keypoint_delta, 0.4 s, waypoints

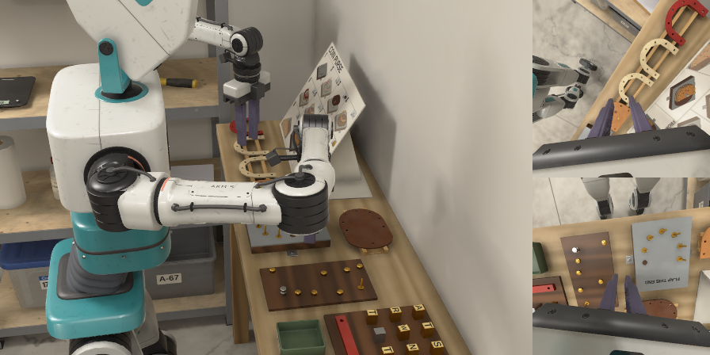R 100 883 1187, 0 100 0, 11 0 99, 17. L -45 830 1534, 0 100 0, 63 0 78, 34. Base. Camera 957, 0 53 85, 100 0 0

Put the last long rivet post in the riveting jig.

R607508402501500499501500499 L500500500 B500500500
